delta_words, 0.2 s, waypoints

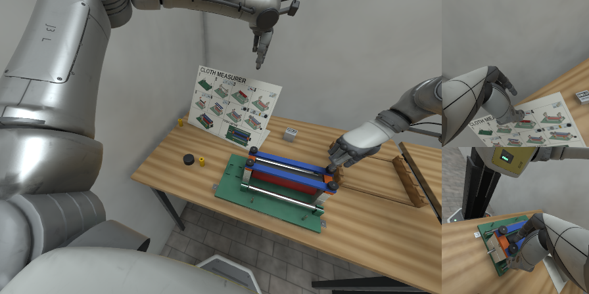R 367 384 275, 0 100 0, -97 0 -23, 24, tips 14 23 134, 16 79 135, 7 47 80, -11 43 71. L 149 204 621, 0 100 0, -35 0 -94, 24, tips 14 -23 134, 16 -79 136, 7 -47 80, -11 -43 71. Base. Camera 545, 0 73 68, 100 0 0

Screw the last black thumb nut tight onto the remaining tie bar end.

R left 2 ccw 6t500501500i500499500m499500500r500501500 L right 0 tipaway 0 close 1t500500500i500500499m500500500r500500500 B500500500
